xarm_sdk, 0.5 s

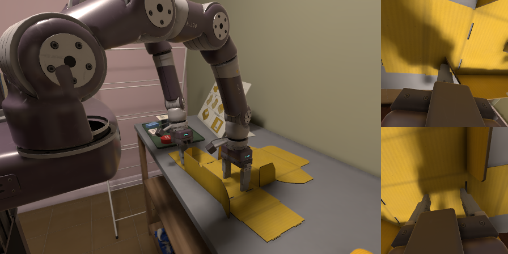R 498 -64 865, 1 0 -100, 0 -100 0, 75. L 424 141 869, 2 -21 -98, -3 -98 21, 0. Base. Camera 59 -542 1272, 47 82 -33, 86 -51 -3
right.set_servo_cartesian([497.8, -64.0, 864.8, -180.0, -0.3, 0.2])
right.set_gripper_position(674)
left.set_servo_cartesian([423.7, 141.0, 869.5, 167.9, -1.7, -1.2])
left.set_gripper_position(0)
base.move(0.0, 0.0, 0.0)

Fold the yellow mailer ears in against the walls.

right.set_servo_cartesian([494.4, -64.3, 854.1, -180.0, 0.1, 0.7])
right.set_gripper_position(679)
left.set_servo_cartesian([437.0, 74.9, 869.9, 168.0, 2.2, -1.8])
base.move(0.1, 0.0, 0.0)
